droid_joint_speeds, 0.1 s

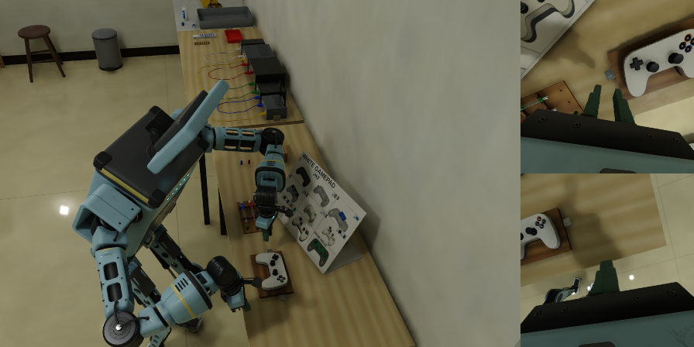R joints 86 51 -60 117 -115 85 29, 512 -215 124, 31 17 -93, 49 -87 0, 0. L joints 106 37 -89 114 -103 87 76, 451 132 85, 6 -1 -100, -3 -100 1, 23. Torso joints 407. Base. Camera 834 -958 1364, -28 72 -64, 93 38 2

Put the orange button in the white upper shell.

[0.00, 0.00, 0.00, 0.00, 0.00, 0.00, 0.00, 1.00, -0.12, 0.65, 0.01, 0.82, -0.21, 0.04, 0.70, 0.79, 0.000, 0.000, 0.000, 0.00]
